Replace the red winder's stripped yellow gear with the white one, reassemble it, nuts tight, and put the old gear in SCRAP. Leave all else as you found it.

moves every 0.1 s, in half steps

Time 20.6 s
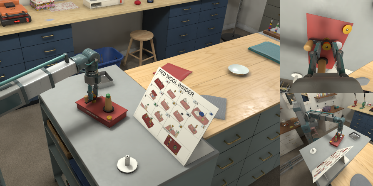C534 R444724576500600500554500584034e426670558

R500500500500654500500
R500500500500654500500
R500500500500652500500
R500500500500654500500
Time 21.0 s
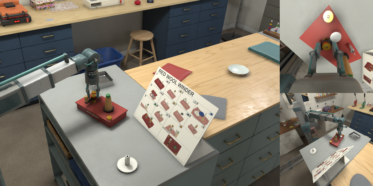C534 R444724576500600500599500511034e426670558

R500500500500654500500
R500500500500654500500
R500500500500652500500
R500500500500652500500
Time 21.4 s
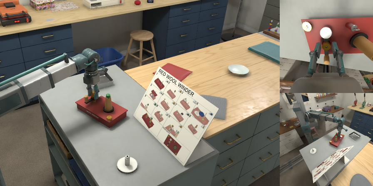C534 R444724576500600500571500430034e425670558

R500500500500654500500
R500500500500654500500
R500500500500654500500
R500500500500654500500
